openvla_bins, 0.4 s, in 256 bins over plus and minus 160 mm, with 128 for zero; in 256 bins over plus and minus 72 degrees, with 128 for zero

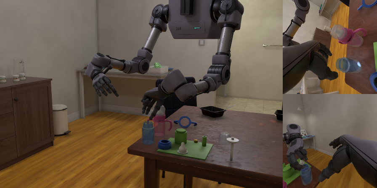R -129 -8 1289, 64 74 -23, -13 -19 -97, 96, tips 15 -12 123, 26 105 124, 5 106 125, -16 106 122, -40 102 103. L 33 93 1254, -45 89 10, 31 26 -91, 59, tips 15 -10 125, 24 -84 125, 5 -84 125, -11 -40 66, -27 -37 60. Base. Camera 475, 0 -98 -19

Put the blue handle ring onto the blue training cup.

128 128 128 128 128 128 255 128 128 128 128 128 128 128 128 128 128 128 128 128 128 128 164 97 159 146 117 120 220 128 136 128 129 121 128 128 120 128 128 128 128 128 128 128 128 128 128
